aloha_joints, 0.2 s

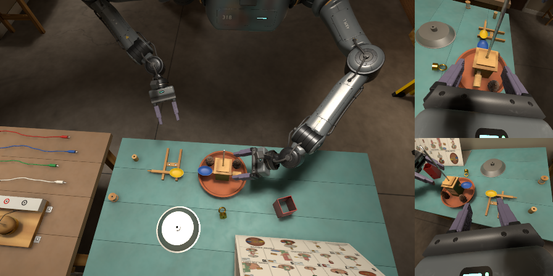R joints 62 89 -93 137 -6 -32 -97, 453 -275 200, 77 29 -57, 35 -94 0, 56. L joints 83 25 -113 68 -16 39 -117, 603 0 136, -2 -82 -57, -100 2 0, 84. Torso joints 439. Base. Camera 953 -59 995, -47 -7 -88, -9 100 -3
[1.451, 0.430, -1.977, 1.179, -0.278, 0.683, -2.034, 0.89, 1.083, 1.551, -1.628, 2.398, -0.104, -0.554, -1.693, 0.60, 0.439, 0.000, 0.000, 0.000]

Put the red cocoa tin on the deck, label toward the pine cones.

[1.471, 0.484, -1.989, 1.160, -0.297, 0.691, -2.026, 0.89, 1.083, 1.551, -1.628, 2.398, -0.105, -0.555, -1.692, 0.60, 0.439, 0.000, 0.000, 0.000]
